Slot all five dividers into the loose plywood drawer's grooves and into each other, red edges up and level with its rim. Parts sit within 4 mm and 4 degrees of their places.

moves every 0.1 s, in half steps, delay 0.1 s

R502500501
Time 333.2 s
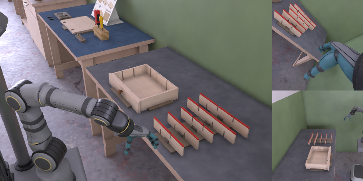C532 R500666430500600500594500534081t513490603i520589604m505590605e405624450

hold
Ri501500500
Rm501500500
Ri502500500m502500500
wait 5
R502494499
R502482499e500482500
R502462499e500464500
R500444500e500448500
R500436500e500444500
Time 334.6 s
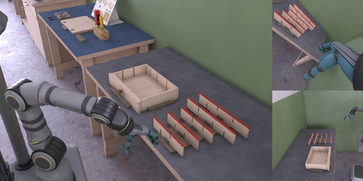C532 R500662429500600500594500534081t513490603i520589604m505590605e405619450

R500438500e500444500
R502442501e500444500
R502444501e500444500
R502452501e500444500
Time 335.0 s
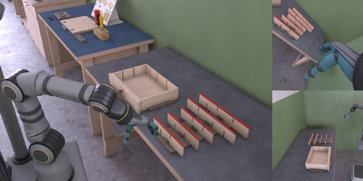C532 R499652429500600500594500534081t513490603i520589604m505590605e405610450

R502468501e500456500
hold
hold
hold
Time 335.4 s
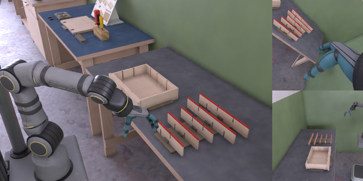C532 R499647430500600500594500534081t513490603i520589604m505590605e405605450

hold
B502502501
B508508502
B516516505
B524524507
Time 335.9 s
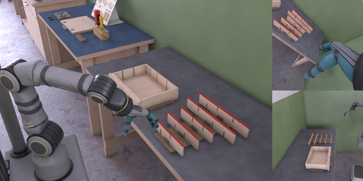C532 R500647432500600500594500534081t513490603i520589604m505590605e407605454

R505500506 B530531509
B536537511
B541543513
B546547515
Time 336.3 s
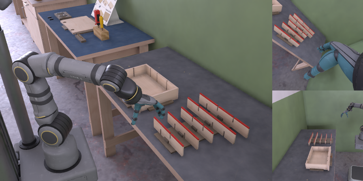C532 R508647451500600500593500537081t513490603i520589604m505590605e415605472

B549550515
B551552516
B551553516
B550553516
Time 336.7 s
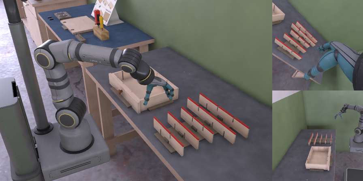C532 R519647482500600500591500541081t513490603i520589604m505590605e425605499

B548551515
B546547514
B542542513
B537537511
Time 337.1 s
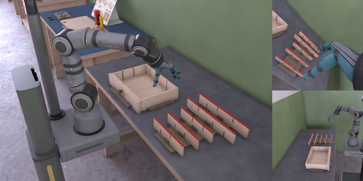C532 R529647513500600500589500545081t513490603i520589604m505590605e433605525

B530531509
B523524507
B516516505
B509509503
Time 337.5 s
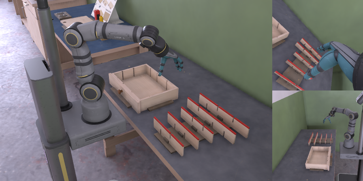C532 R534647531500600500588500547081t513490603i520589604m505590605e438605538

hold
hold
hold
hold
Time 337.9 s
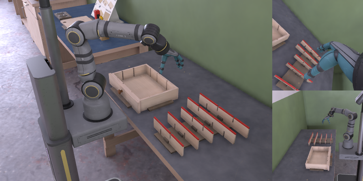C532 R534647533500600500588500547081t513490603i520589604m505590605e438605540

hold
R507510499t500503501i500494501m500496500
R516522499t500509501i500488501m500491500
R533548495t500511501i500486501m500488500
R549574494t500512500i500488500m500488500
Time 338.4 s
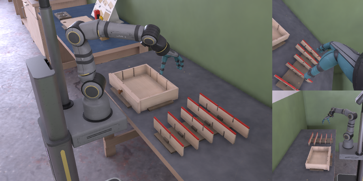C532 R535648532500600500588500547079t513492604i520583605m505586605e439605539

R567606489t500511500i500489500m500488500
R583630487t500511500i500489500m500488500
R597644485t500513500i500489500m500488500
R602652485t500512500i500488500m500488500
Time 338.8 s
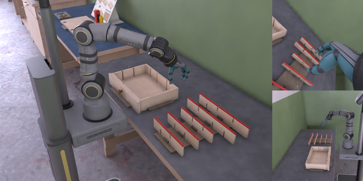C532 R546665531500600500588500547047t513508605i520566606m505569605e454605538

R597654485t500511500i500494500m500489500
R587652487t500508500i500495500m500495500
R570638490t500503500m500496500
R554618492t500500499m500499500
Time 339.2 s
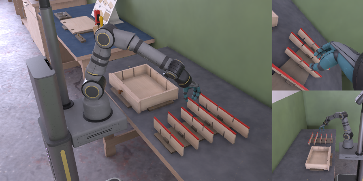C532 R560687529499600500588501548026t513520605i520558606m505558605e471609537

R533588495t500506499i500495499m500495499
R520558496t500502500i500499500m500499500
R509532500t500505499i500498499m500498499
Rt500499500i500502500m500501500
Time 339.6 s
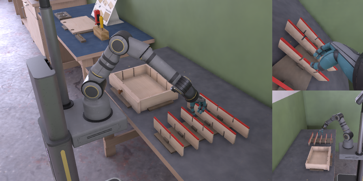C532 R567704528499600500588500547019t513523604i520554605m505555605e483615535

hold
Rt500498501
hold
hold
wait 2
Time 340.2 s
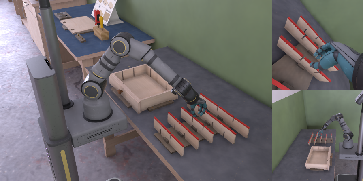C532 R567705528500600500588500547021t513522605i520556605m505556605e484616535

hold
R502498501
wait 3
R498514499
R498530499t500504500i500498500m500498500
R498552499t500506500i500496500m500496500
R500562500t500506500i500496500m500496500
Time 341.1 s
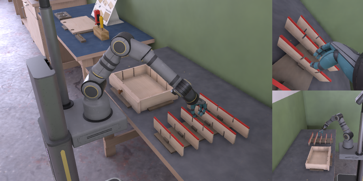C532 R567708528500600500588500547018t513524605i520555605m505555605e485617534

R500554500t500506500i500495500m500496500
R500540500t500505500i500495500m500496500
R499522502t500505500i500495500m500496500
R499512502t500505500i500495500m500496500
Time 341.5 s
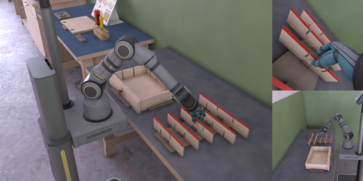C532 R567716528500600500588500547006t513531605i520549605m505550605e488620532

Ri500495500m500495500
Rt500500499i500500499m500497500
Rt500506498i499498499m500499499
Rt501511496i499497498m500498498
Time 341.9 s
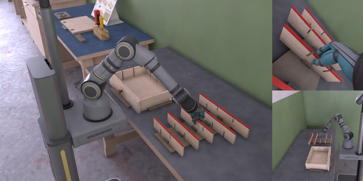C532 R567717528500600500588500547003t513531606i520547606m505547606e488620532

Rt501515495i499495498m500497498
Rt501513496i499494498
R500492500t501511496m499495498
R500480500
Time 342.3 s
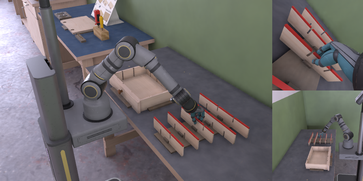C532 R567717528500600500588500547002t513534605i520548605m506548605e488620532

R500460500
R500438500
R501418503500502500500
R498408508500504500500
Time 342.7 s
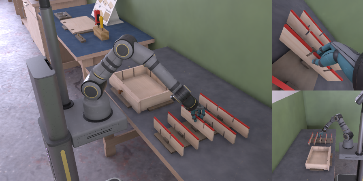C532 R567712528500600500588500547002t512533605i520547605m505548605e486618533

R493410525500508500500
R484420545500516500500
R472440575500524500500
R463462604500534500500
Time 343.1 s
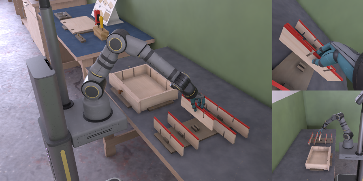C532 R565697532500600500591500542002t512533604i520547605m505548605e476611538

R458482621500540500500
R456494625500542500500
R458498621500540500500
R461498614502536501500
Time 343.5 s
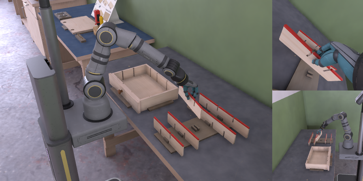C532 R559693548500600499597500524002t512533604i520547605m505548605e467607543

R466498603502532501500
R474498581503526499500
R481500555501518498500
R491500529
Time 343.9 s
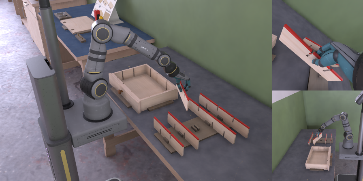C532 R553693565500600500600500506002t512533604i520547605m505548605e461606549

R496500514500506500500
hold
hold
hold
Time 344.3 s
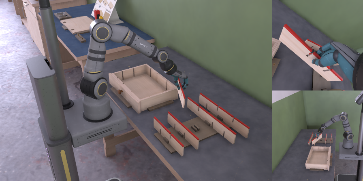C532 R552693569500600500600500501002t512533604i520547605m505548605e460606550

hold
hold
R495500506500502500500
R487500518500508500500
R470500541500516500500
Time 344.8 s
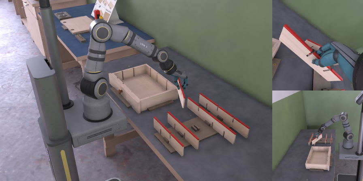C532 R551693570500600500600500500002t512533604i520547605m505548605e460606550

R455498565500524500500
R434498591501534498500
R421498611499544497500
R409498626499550497500
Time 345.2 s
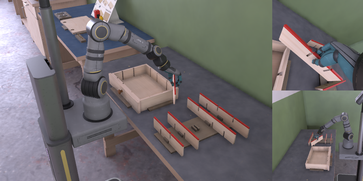C532 R543693580500600500599500487002t512533604i520547605m505548605e457606552

R404498632499554497500
R403498636499554497500
R400500637499554497500e475534598
R400500637501554498500
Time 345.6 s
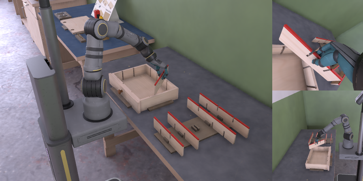C532 R528693602502600499591497458002t512533604i520547605m505548605e454608560

R400502637500554500500
R400500637500554500500
R401502635498554499500
R404504632498552499500
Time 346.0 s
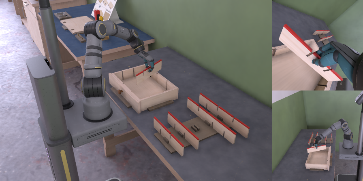C532 R510693627503600497571496430002t512533604i520547605m505548605e449619582

R408508623498548499500
R424514604500540500500
R438520582500532500500
R462518555499522502500t502511497m500494497
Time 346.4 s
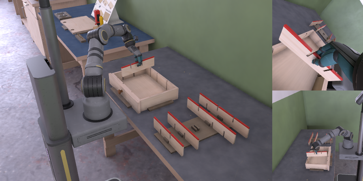C532 R495695645503600496552494415002t512533604i520547605m505548605e450635596

R479514532499514502500
R492508514
R498504504502504501500
hold
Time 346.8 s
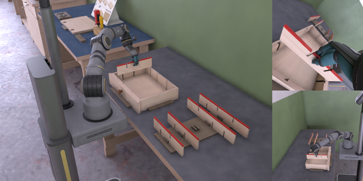C532 R492697650502600495546494411002t513533605i520547605m505547605e451642600

hold
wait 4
R502496496
hold
hold
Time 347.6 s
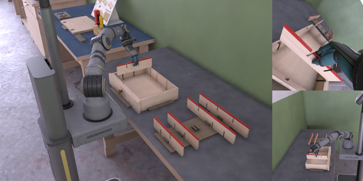C532 R492697650502600495546495411002t513533605i520547605m505547605e452642600

hold
R503500499
hold
R501502498502498501500
R497506497506498501500
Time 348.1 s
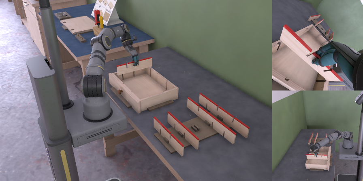C532 R493697650502600496546495411002t513533605i520547605m505547605e452642600

R495512496508498502500
R495518496
R499520497504498500500
R501520498
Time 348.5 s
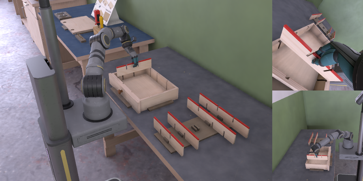C532 R492700649502600499547498412002t513533605i520547605m505547605e450639599

R501518498
R501516498
R501512498
hold
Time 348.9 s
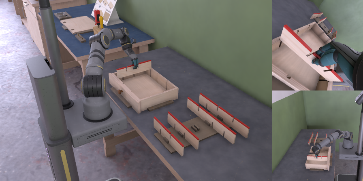C532 R492703649502600500547499412002t513533605i520547605m505547605e450640599

hold
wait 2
R501508498
R500518500
R500528500499500502500
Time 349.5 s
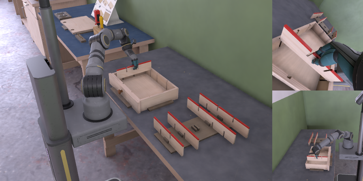C532 R492703649502600500547499412002t513533605i520547605m505547605e450640599

R500532500
R501532498
R501530498
R501532498
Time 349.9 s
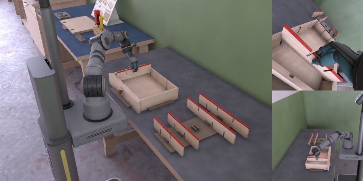C532 R491708650502600499547499412002t513533605i520547605m505547605e450642600

R501536498
R501534498
R501530498
R503522499
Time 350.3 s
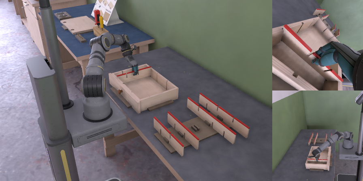C532 R491714649501600499547499412002t513533605i520547605m505547605e450644601

R503516499t501508497i499495498m500496498
Rt500503499i500498499m500499499
R501502498t500499500i500501500m500501500
R501500498t500499500i500502500
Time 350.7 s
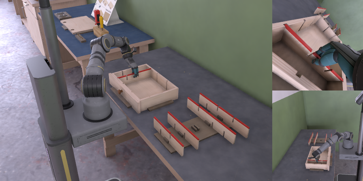C532 R492717649502600499547499412002t513533605i520547605m505547605e450646602

Rt500498500i500502500m500502500
Rt500498500i500503500m500503500
Rt500493500i500505500m500506500
Rt500491499i500507500m500508500
Ri500505500m500505500
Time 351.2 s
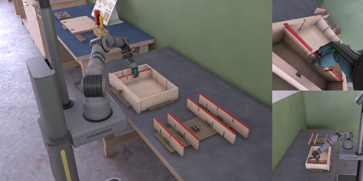C532 R491717649502600499547499412009t512529605i520551605m505551605e450646602

Rt500496499
hold
hold
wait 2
R501486498
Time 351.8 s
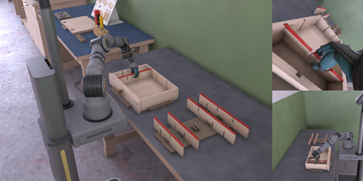C532 R491717649502600499547499412021t512523604i520556605m505556605e450646602

R501470498
R503446497
R508430493500498500500
R519424482500494500500
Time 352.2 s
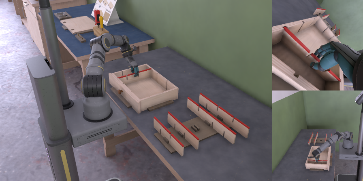C532 R491714649502600499547499412021t512523604i520556605m505556605e450644601

R533426467500486500500
R555444446500478500500
R577462428500470500500
R599482409498462499500
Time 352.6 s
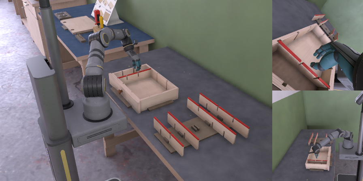C532 R497701644502600500554499416021t512522604i520556605m505556605e450632594

R612492395498454499500
R621496386500450500500
R625498381500448500500
R627498380500448500500
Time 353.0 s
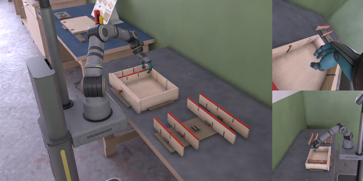C532 R513700630502600500571499430021t512522604i520556605m505556605e451623586

R627500380500448500500
R628498380500448500500
R626498379500448500500
R626498379500448500500
